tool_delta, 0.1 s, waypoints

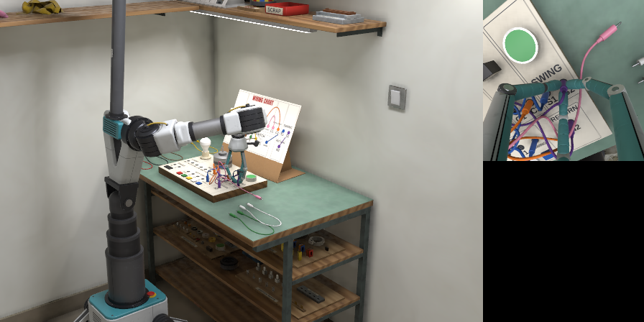R -16 1056 2670, 0 100 0, -42 0 -91, 7, tips 0 -10 199, 9 5 199, -8 4 200. Base. Camera 1935, 0 34 94, 100 0 0

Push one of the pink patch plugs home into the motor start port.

R500500499500500479493t500510497i487492495m512493495 B500500500
